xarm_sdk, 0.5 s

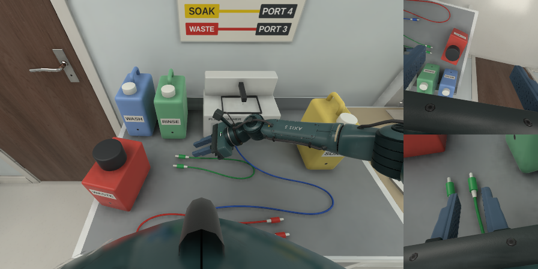R 511 15 60, 7 82 -57, 100 -9 0, 29. L 206 286 616, 0 0 -100, 0 100 0, 110. Base. Head 0 48. Camera 108 0 580, 67 0 -74, 0 -100 0
right.set_servo_cartesian([511.3, 15.2, 59.7, -179.8, -55.0, 84.9])
right.set_gripper_position(220)
left.set_servo_cartesian([206.4, 286.2, 616.1, -179.8, 0.0, 179.9])
left.set_gripper_position(850)
base.move(0.0, 0.0, 0.0)
head.move(0.0, 48.0)

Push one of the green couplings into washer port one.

right.set_servo_cartesian([513.9, 37.2, 43.5, -179.7, -56.5, 84.7])
left.set_servo_cartesian([206.4, 286.1, 616.1, -179.8, 0.0, 179.9])
base.move(0.2, 0.0, 0.0)
